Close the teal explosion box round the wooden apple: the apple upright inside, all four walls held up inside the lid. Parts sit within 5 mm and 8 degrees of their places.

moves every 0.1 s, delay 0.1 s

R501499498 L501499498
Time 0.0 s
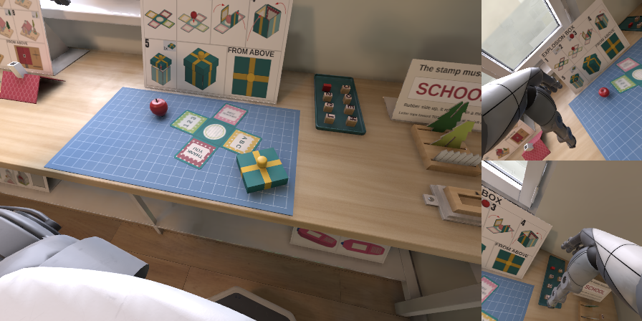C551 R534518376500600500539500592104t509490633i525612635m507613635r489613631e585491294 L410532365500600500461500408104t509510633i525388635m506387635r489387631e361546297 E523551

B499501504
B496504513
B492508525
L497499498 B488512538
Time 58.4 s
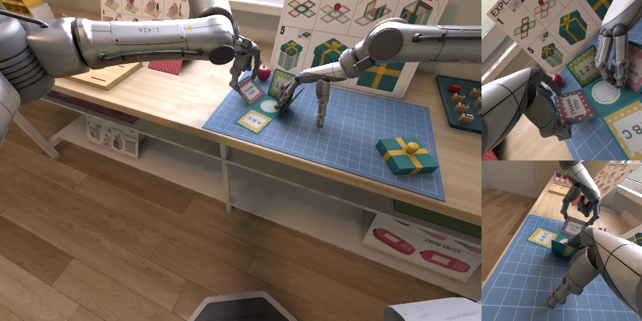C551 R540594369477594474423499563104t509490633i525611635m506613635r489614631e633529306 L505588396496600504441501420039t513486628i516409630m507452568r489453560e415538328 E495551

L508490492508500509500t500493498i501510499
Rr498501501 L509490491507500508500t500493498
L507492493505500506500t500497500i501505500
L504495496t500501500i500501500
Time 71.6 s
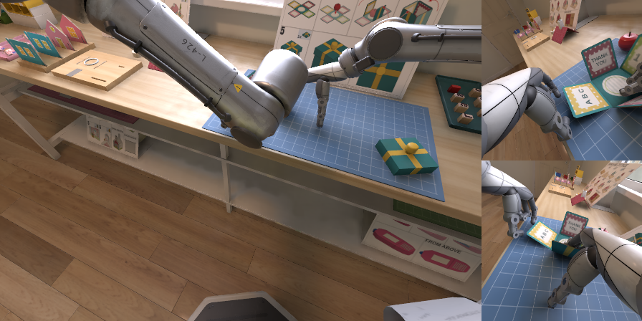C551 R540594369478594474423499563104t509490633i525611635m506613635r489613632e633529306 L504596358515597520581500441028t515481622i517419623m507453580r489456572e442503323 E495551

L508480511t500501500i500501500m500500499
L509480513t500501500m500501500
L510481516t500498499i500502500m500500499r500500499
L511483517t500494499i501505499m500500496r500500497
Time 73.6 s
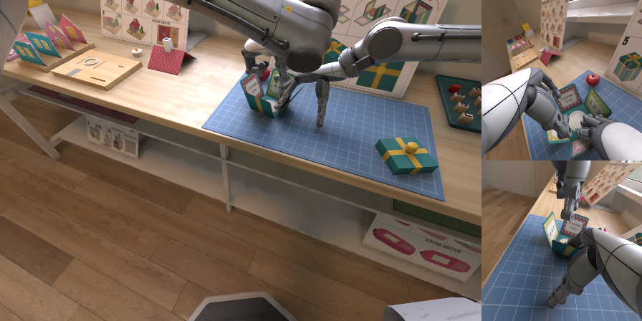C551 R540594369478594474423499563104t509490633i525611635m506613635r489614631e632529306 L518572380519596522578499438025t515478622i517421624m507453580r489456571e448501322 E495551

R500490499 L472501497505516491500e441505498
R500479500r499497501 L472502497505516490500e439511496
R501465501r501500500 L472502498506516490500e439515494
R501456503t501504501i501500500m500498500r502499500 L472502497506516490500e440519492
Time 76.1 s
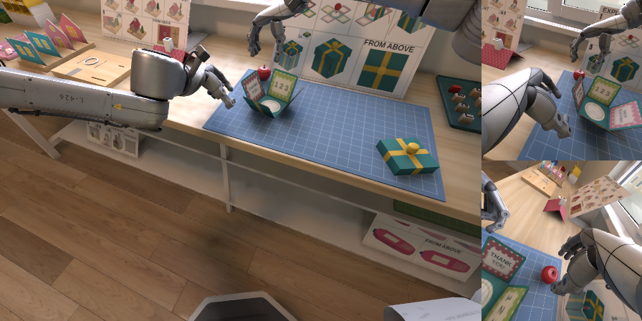C551 R520578418500600500419500559060t512513634i525589635m506589635r489590632e594526334 L497587379569571511516499401024t515477622i517421624m507453580r489456571e386535313 E495551

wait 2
R501507499
R501516499
R501524499
R501525500e498512503
R501523499
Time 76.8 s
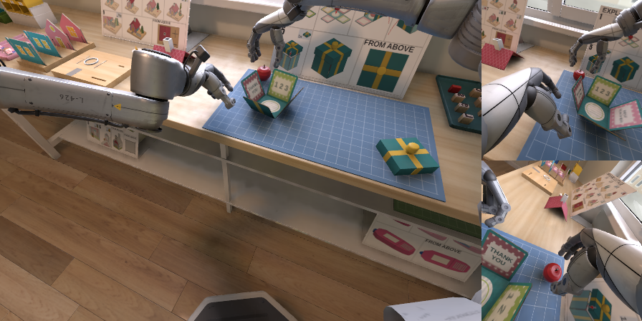C551 R520583419500600500419500559060t512513634i525589635m506589635r489590632e595529335 L497587379569571511516499401024t515477622i517421624m507453580r489456571e386535313 E495551

R501516499
R501509499
hold
R500499499
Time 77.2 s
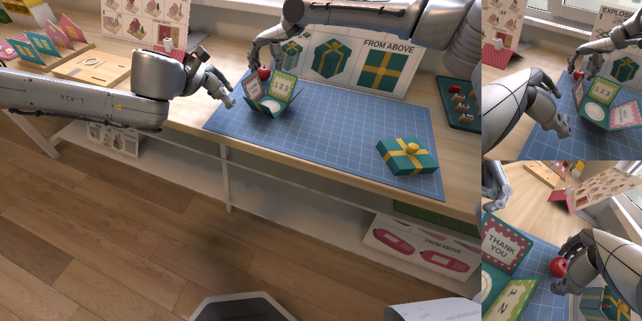C551 R521592419500600500419500559060t512513634i525589635m506589635r489590632e595533335 L497588379569571511516499401024t515477622i517421624m507453580r489456571e386535313 E495551

Rt500502500i500498500m500498500r500498500
Rt501505500i500495500m500495500r500495500
Rt501509500i500491500m500491500r500492500
Rt502511500i500489500m500489500r500490500
Rt502511500i500489500m500489500r500489500
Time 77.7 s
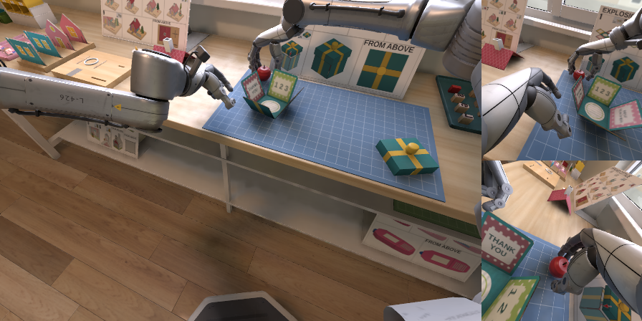C551 R521592419500600500419500559051t513517634i525584635m506584635r489585632e595533335 L497588379569571511516499401024t515477622i517421624m507453580r489456571e386535313 E495551

Rt500501500i500499500m500499500r500493500
Rt500505499i499498499m500500499
Rt500508498i499497499
R500498499t500507498
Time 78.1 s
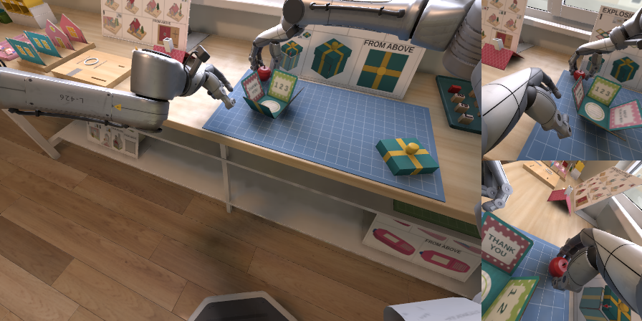C551 R521592419500600500419500559041t514522634i525579636m506579636r489575632e595533335 L497588379569571511516499401024t515477622i517421624m507453580r489456571e386535313 E495551

R500489499t500508498i500494499m500496499r500498500
R499478499t500507499i500493499
R500465498t500507499
R500457497t500507499e494482499
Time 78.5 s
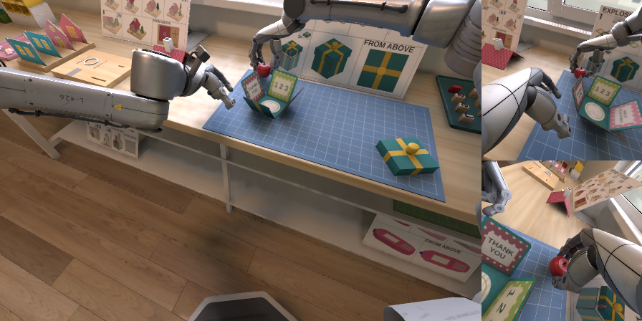C551 R521589419500600500419500559039t514524633i525579635m506579635r489574632e595531335 L497588379569571511516499401024t515477622i517421624m507453580r489456571e386535313 E495551

R501454489t500508499m500498500e499477496
R501458479t500508499i499495499e507478492
R502472465t500508499e519481486
R503487455t500508499
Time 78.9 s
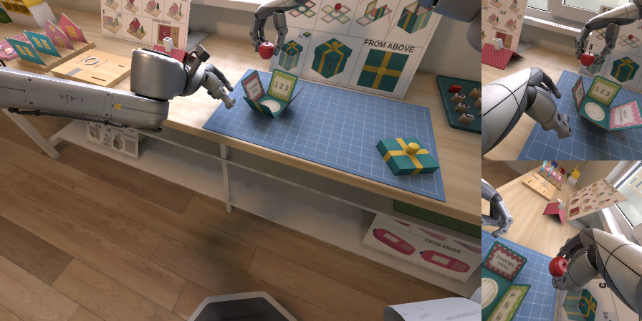C551 R521573416500600500419500559039t514523634i525578635m506578635r489573632e597522332 L497587379570571511516499401024t515477622i517421624m507453580r489456571e386535313 E495551

R504497449t500508499
R504500449t500508499
R503502453t500508499e523494482
R502505459t500508499e518495485
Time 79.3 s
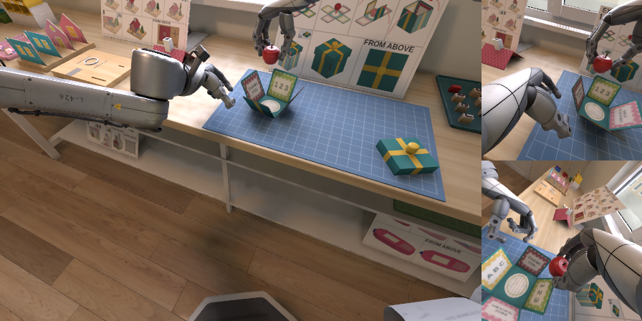C551 R523567396500600501419500559039t514523634i525579635m506578635r489573632e610516323 L496587379570571511516499401024t515477622i517421624m507453580r489456571e386535313 E495551

R501508470t500508499
R500510481t500508498
R500508491t500508498
R500503496499500500500t500507498
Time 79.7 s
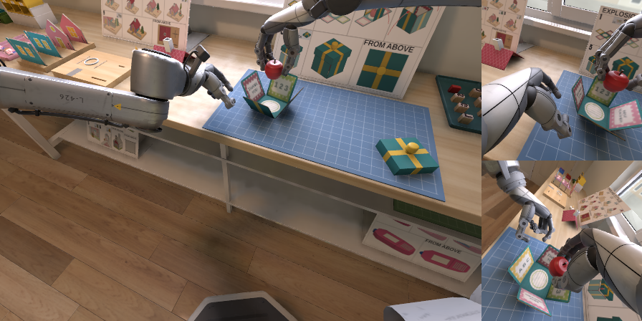C551 R523570383500600501419500559039t514523634i525579635m506578635r489573632e616515318 L496587379569571511516499401024t515477622i517421624m507453580r489456571e386535313 E495551

Rt500507499i499494499
Rt500507499
R500500499t500507499
R500508500t500508499
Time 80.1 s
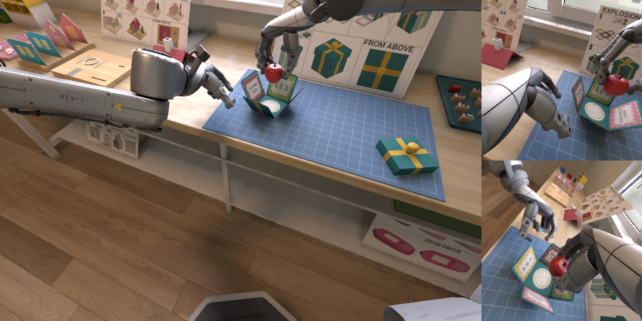C551 R523571383500600500419500559039t514523634i525578635m506578635r489573632e617515318 L497587379569571511516499401024t515477622i517421624m507453580r489456571e386535313 E495551

R500518500t500508499
R499528499t500508499
R499533499t500508499
R499532499t499508499
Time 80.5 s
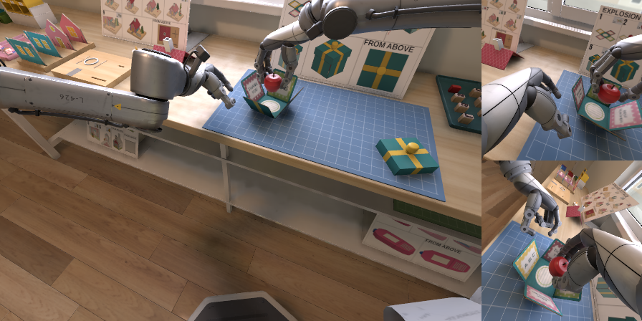C551 R523580383500600500419500559039t514523634i525578635m506578635r489573632e617519319 L496587379569571511516499401024t515477622i517421624m507453580r489456571e386535313 E495551

R500526499t499508499e499512505
R500518499t499508499
R500511499t500506499i500496499
R500506499t500502500i500499500m500499500
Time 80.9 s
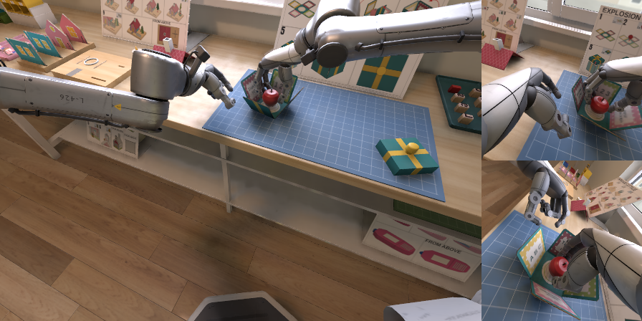C551 R523590383500600500419500559039t514523634i525578635m506578635r489573632e617524321 L496587379569571511516499401024t515477622i517421624m507453580r489456571e386535313 E495551

Rt500499500i500501500m500501500
Rr500501500
Rt500499500i500501500m500501500r500502500
Rt500499500i500501500m500502500
Rt500497500i500503500m500503500r500504500
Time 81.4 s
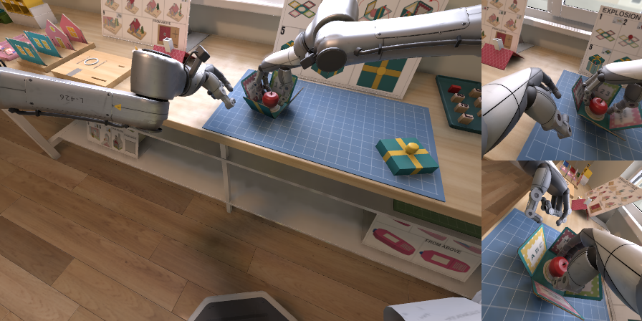C551 R523591383500600500419500559042t514521634i525580635m506579636r489574632e617525321 L496587379569571511516499401024t515477622i517421624m507453580r489456571e386535313 E495551

Rt499496500i500504500m500504500r500504500
Rt500497500i500503500r500505500
Ri500501500m500502500r500506500
R500497499r500506500
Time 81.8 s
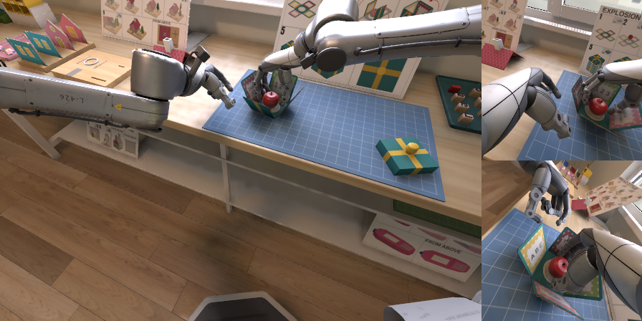C551 R523591383500600500419500559048t513518634i525583635m506582636r489578632e617525321 L496587379569571511516499401024t515477622i517421624m507453580r489456571e386535313 E495551

R500487499
R500475499
R499460499
R499454499
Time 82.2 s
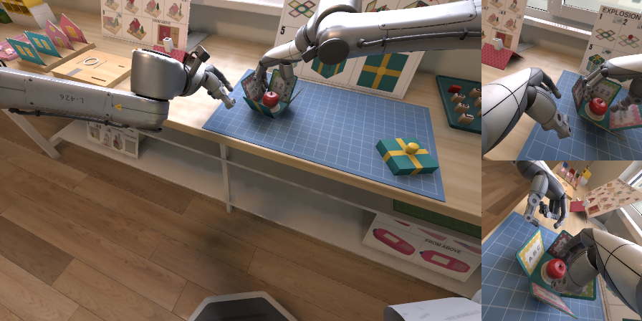C551 R523587383500600500419500559050t513518634i525584635m506584636r489584632e617523320 L496588379569571511516499401024t515477622i517421624m507453580r489456571e386535313 E495551

R499467499e499499500
R499486499e502522506
R500499499499500500500e502537510
Re501540510
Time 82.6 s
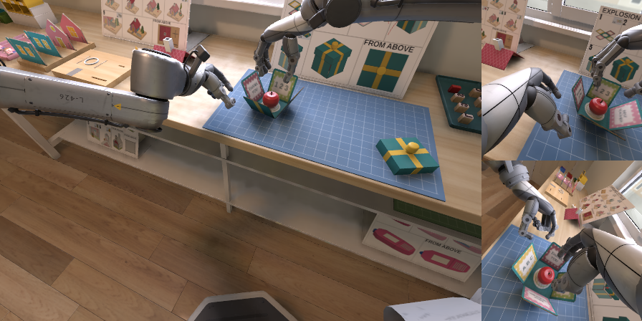C551 R523574383500600500419500559050t513518634i525584635m506584636r489584632e618522320 L497587379570571511516500401024t515477622i517421624m507453580r489456571e386535313 E495551

Re499544510
Re496544510
Re493545510
Re489545510 Le501501501
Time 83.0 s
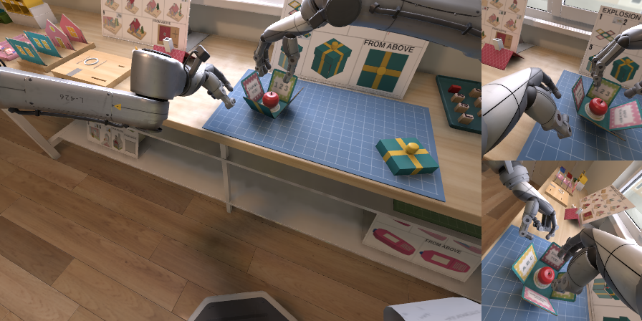C551 R523574383500600500419500559050t513518634i525584635m506584636r489584632e618539323 L496587379569571511516500401024t515477622i517421624m507453580r489456571e386535313 E495551

Re485546510
Re481546510
Re478545509
R504497496500501499500t501503500i500497500m500497500r500497500e480540506
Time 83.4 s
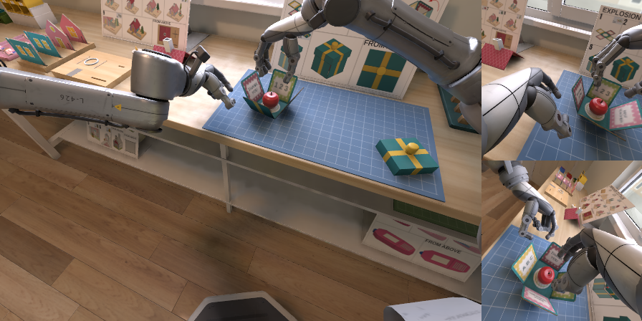C551 R523574383499600500419500559050t513518634i525584635m506584636r489584632e613558326 L496588379569571511516499401024t515477622i517421624m507453580r489456571e386535313 E495551

R517491487500504499500t500504500i500498500m500498500e500520496
R532487477500507499500t500501500i500499500m500499500r500499500
R542489470500510500500t500501500i500499500m500499500r500499500
R546495467500511500500
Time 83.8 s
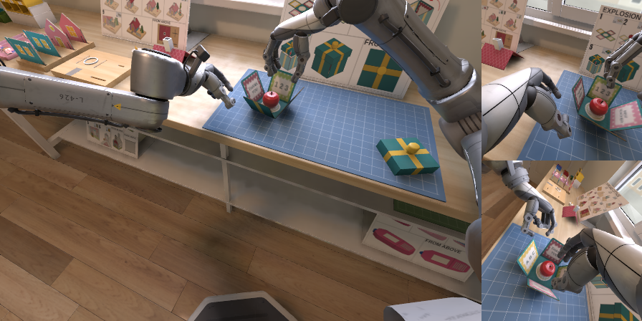C551 R530571378500600500423500563045t514521634i525582635m506582636r489582632e614567324 L497587379570571511516499401024t515477622i517421624m507453580r489456571e386535313 E495551

R547499466500511499500
R547499466499510499500
R546499466499510499500
R547499466499511499500e536492452
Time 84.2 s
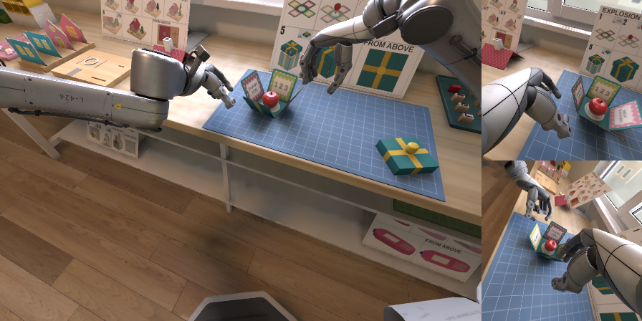C551 R547570367499600501432499574044t514521634i525581635m506581636r489582632e632566308 L496587379569571511516499401024t515477622i517421624m507453580r489456571e386535313 E495551

R547499467499511500500
R547500467499511500500e534481439
R547500466498511499500
R546499466498511499500
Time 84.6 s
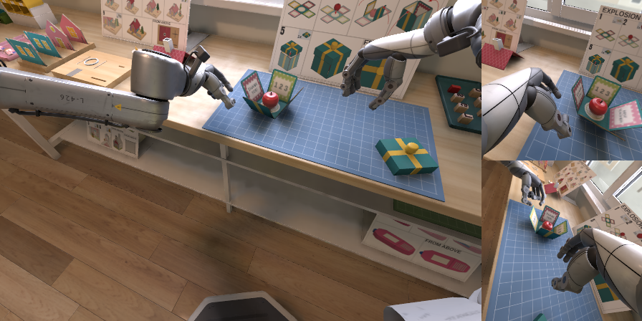C551 R569570352499600501446499584044t514521634i525581635m506581636r489582632e647562284 L496588379569571511516499401024t515477622i517421624m507453580r489456571e386535313 E495551

R546499466499511499500e514512449
R541501469499510499500
R527504480499507499500
R513506489499505499500
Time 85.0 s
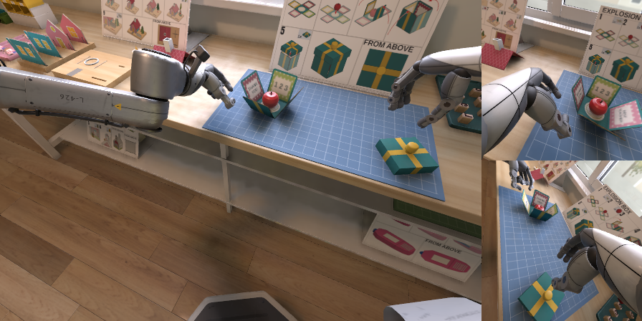C551 R588570339499600501460499592044t514521634i525581635m506581636r489581632e654565263 L496587380569571511516499401024t515477622i517421624m507453580r489456571e386535313 E495551

R507507494499504499500e502495487
R507507494499504499500e506483478
R510506492499505499500e508466468
R510506492500505499500e508447459
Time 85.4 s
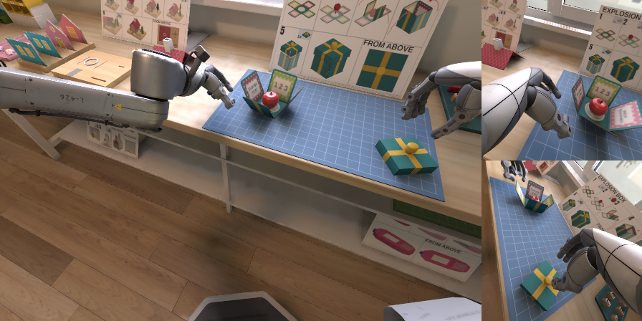C551 R593573336499600500466500594044t514521634i525581635m506581636r489581632e655566255 L496588379569571510516499401024t515477622i517421624m507453580r489456571e386535313 E495551

R506506494500504499500e504434461
R501507497500503500500e498436473
R498508499500503500500e495445483
R498510500500503500500e493453490
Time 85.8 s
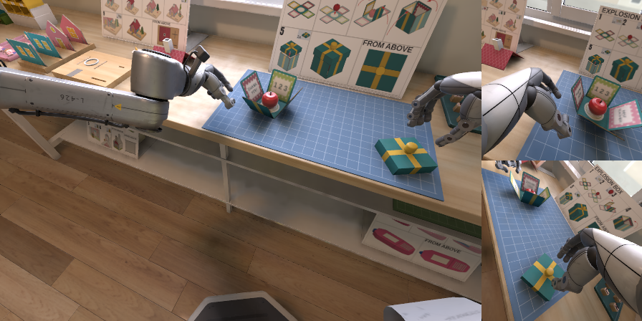C551 R597577334500600500473500596044t514521634i525581635m506581636r489581632e656543240 L496587380570571511516500401024t515477622i517421624m507453580r489456571e386535314 E495551

R498510499e493462494
R498506499e496478498
Re498491501
hold
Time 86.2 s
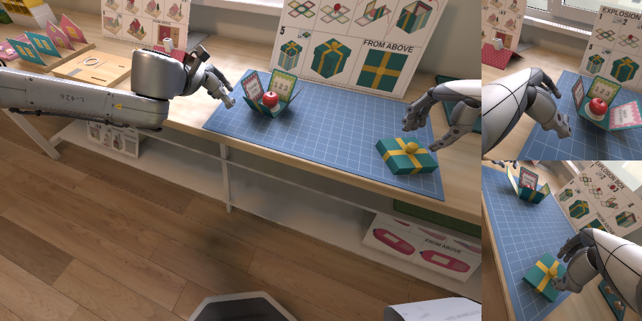C551 R596580334500600499475500597044t514521634i525581635m506581636r489581632e654528237 L496587380569571511516499401024t515477622i517421624m507453580r489456571e386535314 E495551

hold
R500500498
hold
hold
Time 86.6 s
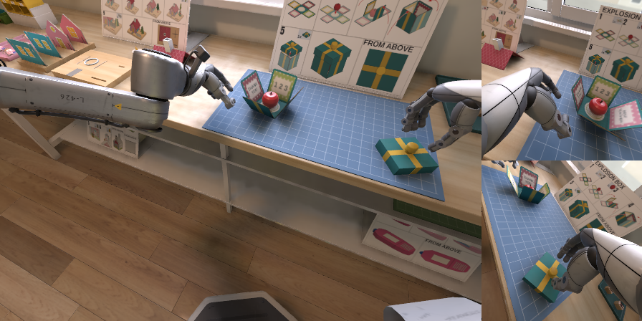C551 R596580334500600500475500597044t514521634i525581635m506581636r489581632e654527237 L496587380569571511516499401024t515477622i517421624m507453580r489456571e386535314 E495551

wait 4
R499503499500498500500
R499508498500496500500
R499513497501494500500e501504499
R499514497501493500500e502508499
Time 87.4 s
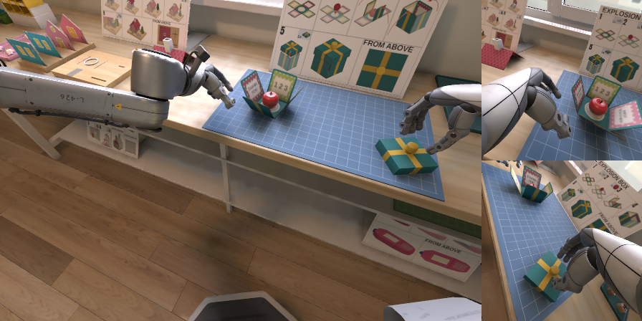C551 R596583334500600499471500596044t514521634i525581635m506581636r489581632e654528237 L496587380569571511516499401024t515477622i517421624m507453580r489456571e386535313 E495551

R499512498501494500500e502509501
R499508499500495500500e501505503
R499504499
hold
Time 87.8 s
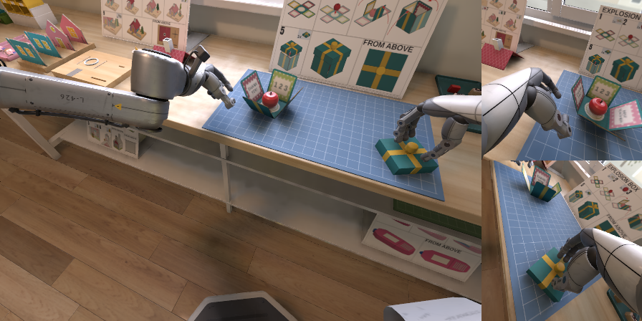C551 R596588334500600500463500593044t514521634i525581635m506581636r489581632e655531236 L496587380569571511516499401024t515477622i517421624m507453580r489456571e386535314 E495551

hold
Rt500502500i500498500m500498500r500498500
Rt501505500i500495500m500494500r500494500
Rt501508500i500491500m500491500r500491500
Rt502510500i500490500m500489500r500489500
Rt502511500i500489500m500489500r500489500
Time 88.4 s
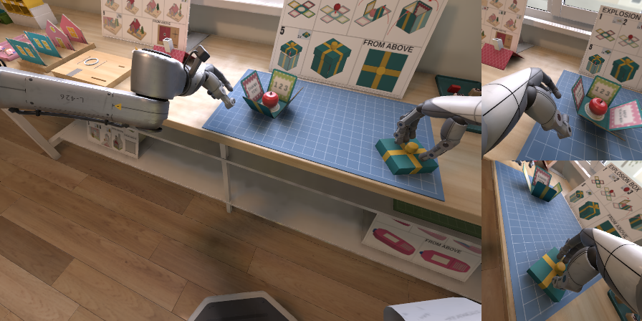C551 R596588334500600500463500593035t514525634i525576635m506576636r489576632e655531236 L496587380569571511516499401024t515477622i517421624m507453580r489456571e386535313 E495551

Rt502510500i500489500r500494500
Rt501508500i500494500m500494500r500494500
Rt500500499i499499499m500498499r500495500
Rt500507497i499496498m500496498r500494500
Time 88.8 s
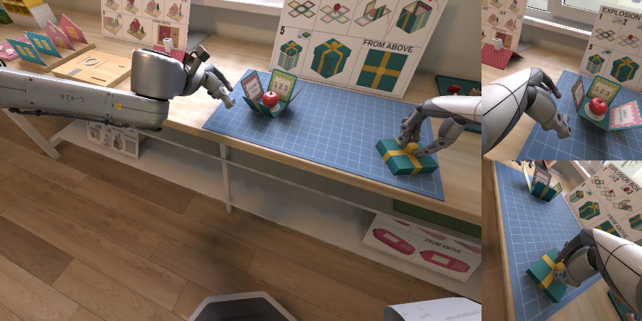C551 R596588334500600500463500593016t516534635i526565636m506566636r489566632e655531236 L496587380569571511516499401024t515477622i517421624m507453580r489456571e386535313 E495551

Rt501515494i498491496m500494497
R499497499t502521492i499489496m500494497
R499490499501498501500t502520493e501506500
R500481499501496502500t501516495i499491497e502511499
